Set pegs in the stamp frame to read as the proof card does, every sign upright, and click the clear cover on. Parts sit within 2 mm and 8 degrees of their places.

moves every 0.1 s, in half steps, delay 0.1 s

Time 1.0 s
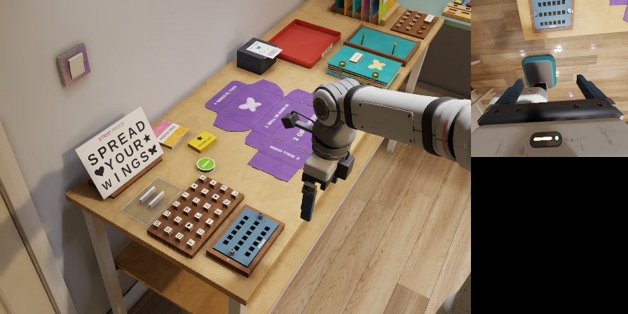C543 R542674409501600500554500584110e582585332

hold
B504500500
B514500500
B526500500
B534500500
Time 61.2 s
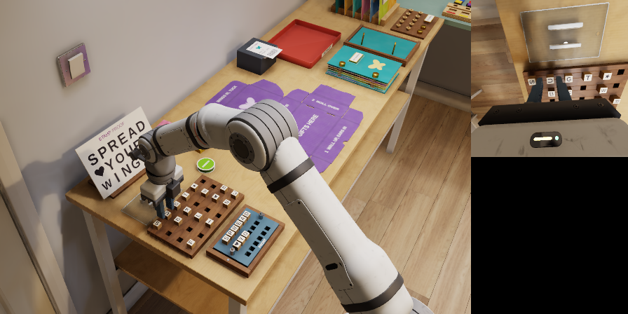C543 R456737455501600500554500584027e509626401

hold
hold
R501512502
R501524504
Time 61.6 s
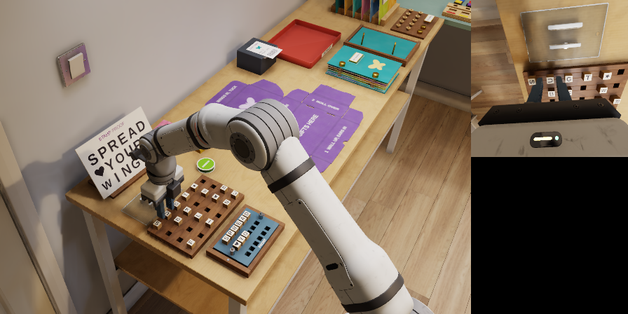C543 R456737455500600500554500584027e510625400

R500524503
R500512500500500500473
hold
hold
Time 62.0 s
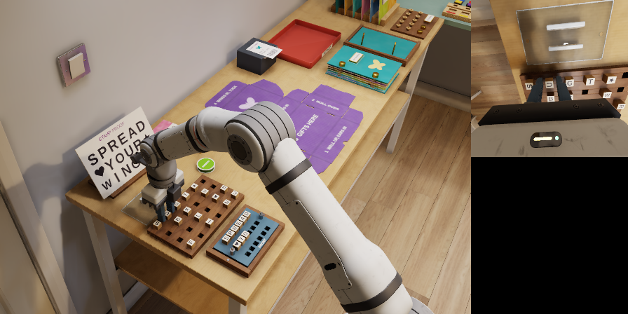C543 R456741455500600500554500584027e509627402

hold
hold
hold
R500496500
R500476500
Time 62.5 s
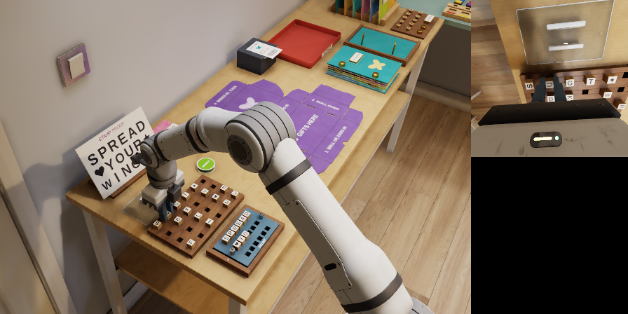C543 R456741455500600500554500584015e509627402

R503452500500502500500
R515442497500512500500
R533446492500528500500
R565460484498554501500
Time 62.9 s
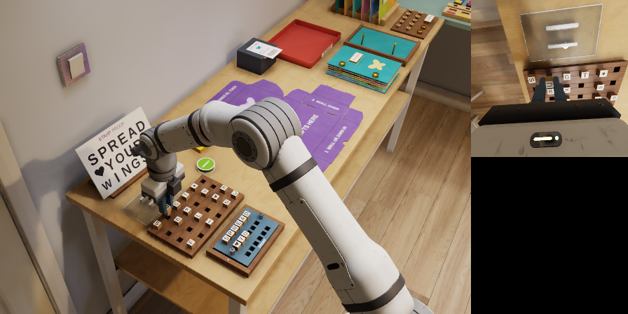C543 R458734455500600500557500582015e511623400

R593474476498576501500
R610488472499590498500
R613496470499594498500
R616500470499596498500
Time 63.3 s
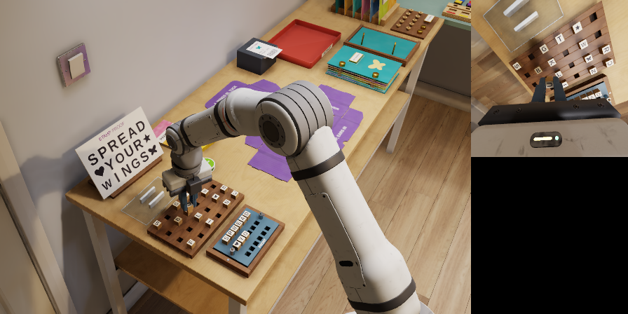C543 R475728451500600500589500545015e522611395

R617500472499596498500
R613500473499594498500
R604502474500588500500
R578510480500566500500
